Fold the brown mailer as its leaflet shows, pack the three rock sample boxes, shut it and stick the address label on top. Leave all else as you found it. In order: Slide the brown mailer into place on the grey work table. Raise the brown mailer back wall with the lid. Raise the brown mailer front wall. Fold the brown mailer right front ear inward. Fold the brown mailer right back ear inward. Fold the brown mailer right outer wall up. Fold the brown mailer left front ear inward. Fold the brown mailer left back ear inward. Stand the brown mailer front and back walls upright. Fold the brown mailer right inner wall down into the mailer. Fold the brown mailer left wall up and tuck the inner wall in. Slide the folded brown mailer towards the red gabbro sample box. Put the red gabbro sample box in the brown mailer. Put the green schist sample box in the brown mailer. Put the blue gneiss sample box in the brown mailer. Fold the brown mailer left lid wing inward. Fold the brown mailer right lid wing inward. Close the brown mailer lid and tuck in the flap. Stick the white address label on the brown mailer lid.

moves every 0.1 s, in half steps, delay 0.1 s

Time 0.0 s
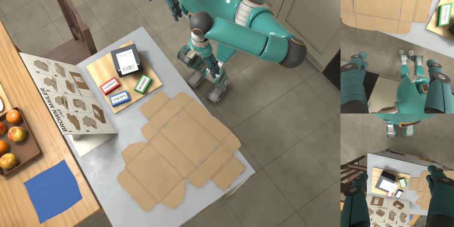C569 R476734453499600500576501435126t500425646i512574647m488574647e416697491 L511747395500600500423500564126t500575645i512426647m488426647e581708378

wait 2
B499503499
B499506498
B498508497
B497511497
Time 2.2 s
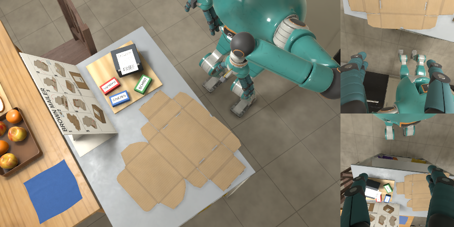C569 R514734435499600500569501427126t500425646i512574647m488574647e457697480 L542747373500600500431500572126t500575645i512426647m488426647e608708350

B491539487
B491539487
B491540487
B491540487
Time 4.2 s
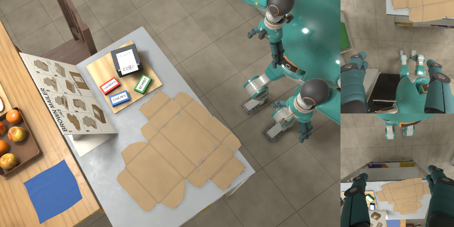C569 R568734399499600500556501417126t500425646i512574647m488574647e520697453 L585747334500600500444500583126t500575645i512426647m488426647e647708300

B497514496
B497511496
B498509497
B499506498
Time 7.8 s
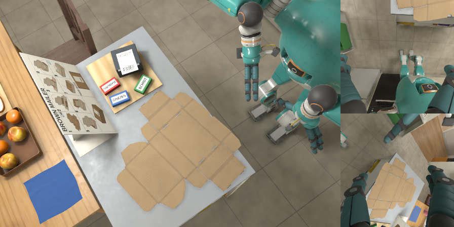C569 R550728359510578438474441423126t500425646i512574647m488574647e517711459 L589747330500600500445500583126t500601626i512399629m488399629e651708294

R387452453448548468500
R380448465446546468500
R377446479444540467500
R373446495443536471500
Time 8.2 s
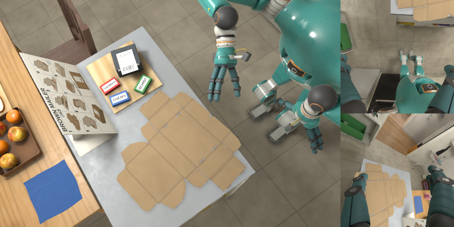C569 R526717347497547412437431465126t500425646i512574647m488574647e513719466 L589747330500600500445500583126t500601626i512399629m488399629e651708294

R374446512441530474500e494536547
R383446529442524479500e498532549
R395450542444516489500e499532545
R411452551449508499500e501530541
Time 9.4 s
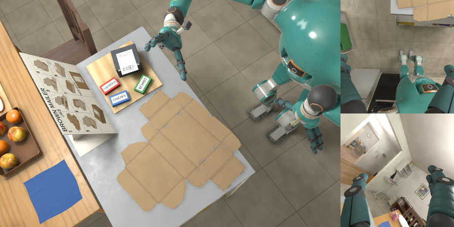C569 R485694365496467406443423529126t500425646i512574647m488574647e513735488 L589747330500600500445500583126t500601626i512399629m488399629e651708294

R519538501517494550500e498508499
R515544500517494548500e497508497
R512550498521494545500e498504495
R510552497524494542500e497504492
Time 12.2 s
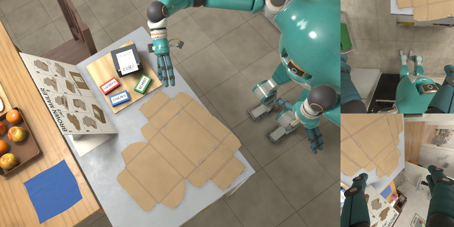C569 R478741375507561421530424443126t500425646i512574647m488574647e509744474 L589747330500600500445500583126t500601626i512399629m488399629e651708294

R482520491501500498500 L406538514493496506500
R484520491t500510499i500489499m500489499 L406534514493496506500t500498501i500502501m500502501
R487516490t500507500i500489500m500489500 L410534516494496509500t500499500i500501500m500501500
R487516490t500506500i500489500m500489500 L410534516494496509500t500497502e430500524
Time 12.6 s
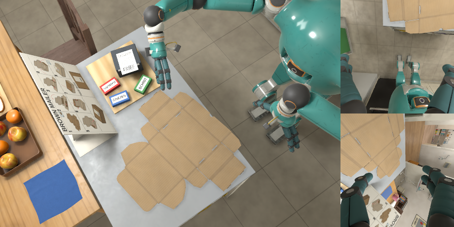C569 R475744373507561421530423443106t500437646i512561647m488561647e509746472 L570754333496600496443502582126t500599628i512401631m488401631e635707297

R485518490t500506500i500488500m500488500 L408534515494496509500t500501500
R485518490t500506500i500489500m500489500 L408534515494496509500t500501500
R485518490t500507500i500488500m500488500 L409536513494496509500
R487518490t500508500i500495500m500495500 L409534513493496508500
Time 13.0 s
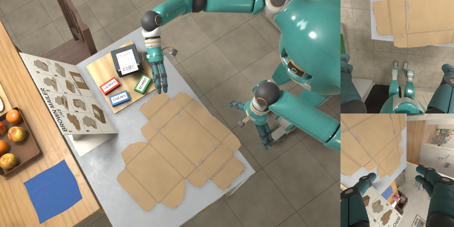C569 R472748371507561421530423443084t500445646i512547647m488547647e508747469 L550762336491599491440502580126t500599628i512402631m488402631e619708303

R486518492t500509500i500495500m500495500 L408534515493496508500
R484518491t500509500i500497500m500497500 L410534516494496510500
R484518491t500499500i500499500m500499500 L410536516494496510500e438518546
R487516490t500503499i500494499m500494499 L408534515493496508500e437520555
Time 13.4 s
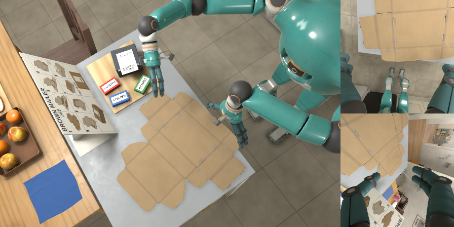C569 R468752369507561421530424443068t500455646i512540647m488540647e508748466 L530770339486598486437502578126t500599628i512402631m488402631e603712311

R487516490t500503500i500499500m500499500 L408534515493496508500e438528557
R485518490 L408534515494496509500e439534562
R485518490t500502500i500499500m500499500 L409534513494496509500
R487516490502500501500t500509499i500493499m500493499 L413532513494498509500
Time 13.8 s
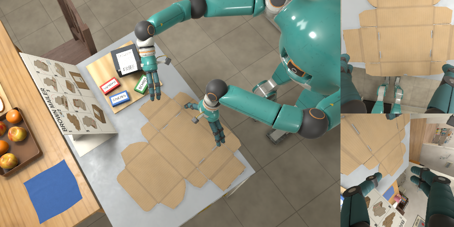C569 R465756367507561421530424443062t500458646i512538647m488538647e508750463 L509777342482596481434503575126t500599628i512402631m488402631e589718325

R491510494t500502500i500501500m500501500 L447520509496498505500
R498502499500500500500i500502500m500502500
hold
Rt500499500 L501498498
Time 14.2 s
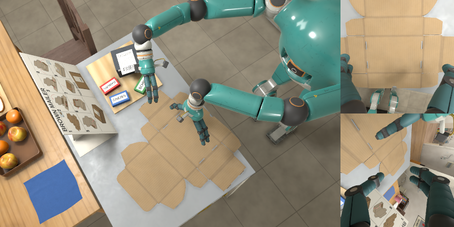C569 R463758366507562422530424443057t500462645i512536646m488536646e508750461 L497782344480595478433503574126t500599628i512402631m488402631e581724335

hold
hold
hold
L501530496
L503562493
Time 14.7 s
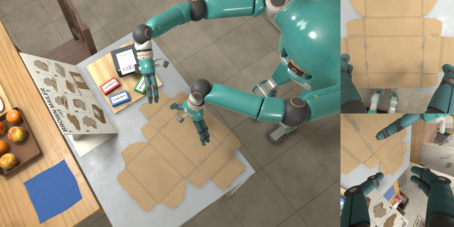C569 R463758366507562422530424443059t500461646i512537646m488537646e508750461 L497782344479595478433503574126t500599628i512402631m488402631e581724335

L506576490
L506572490
R500500500 L506572491
L504568491
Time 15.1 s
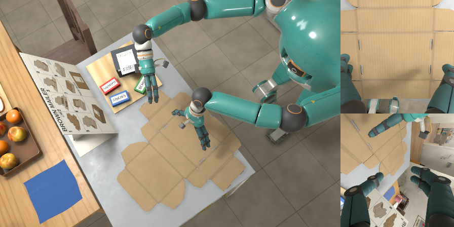C569 R463758366507562422530424443059t500461646i512537646m488537646e508750461 L499797342479595478433503574126t500599628i512402631m488402631e581731331

L502542494
hold
hold
hold
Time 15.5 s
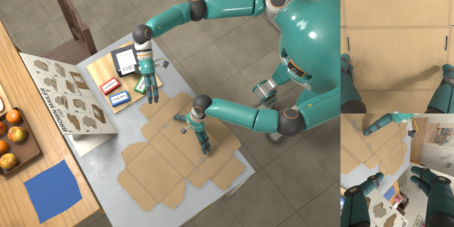C569 R463758366507562422530424443059t500461646i512537646m488537646e508750461 L499806340479595478433503574126t500599628i512402631m488402631e581736330

L500500500
L500504500
L500510500
L500512500
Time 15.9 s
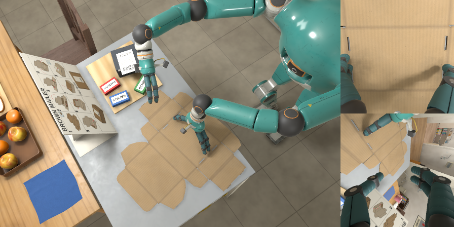C569 R463758366507562422530424443059t500461646i512537646m488537646e508750461 L499806341479595478433503574126t500599628i512402631m488402631e581736330

L500510500
L500510500
L500512500
L500512500
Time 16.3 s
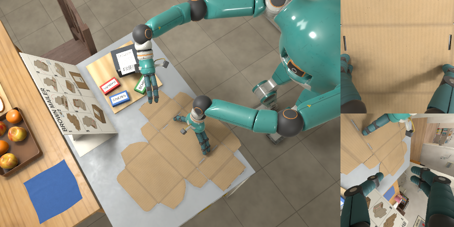C569 R463758366507562422530424443059t500461646i512537646m488537646e508750461 L499809341479595478433503574126t500599628i512402631m488402631e580737330

L500510500
L500512500
L500500500
Lt500499500
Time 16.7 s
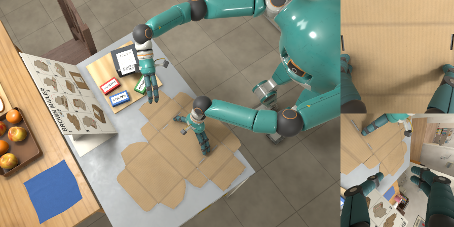C569 R463758366507562422530424443059t500461646i512537646m488537646e508750461 L499810341479595477433503574126t500600628i512402631m488401631e580738330

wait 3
Lt500499501
L500502500
L500506500
L500508500
L500510500
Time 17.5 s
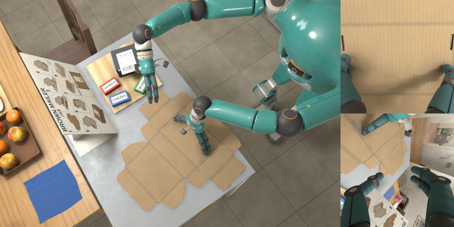C569 R463758366507562422530424443059t500461646i512537646m488537646e508750461 L499810341479595477433503574126t500599628i512402631m488401631e580738330

L500512500
L500514500
L504514501t500498502
L522514504500506500500
L543514511500512500500
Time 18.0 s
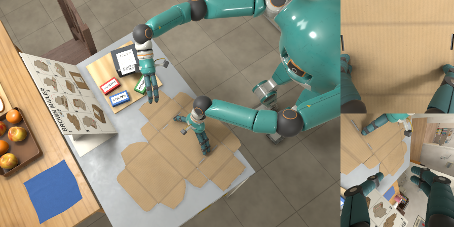C569 R463758366507562422530424443059t500461646i512537646m488537646e508750461 L499810341479595477433503575126t500600627i512402631m488401630e580738330

L555514513500516500500
L558516512503516499500
L558516512503516499500
L558516512501516498500t500497503m500501501
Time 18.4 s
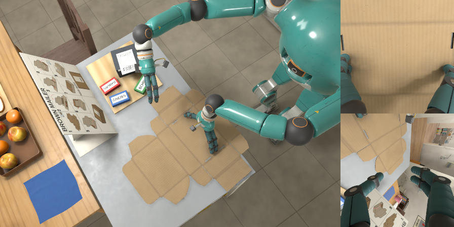C569 R463758366507562422530424443059t500461646i512537646m488537646e508750461 L510810344476595480442503582126t500600627i512402631m488400630e586734322

L558516512501516498500
L556516511501516498500m500502501
L536516506501510498500t500496503
L516516502m500503502
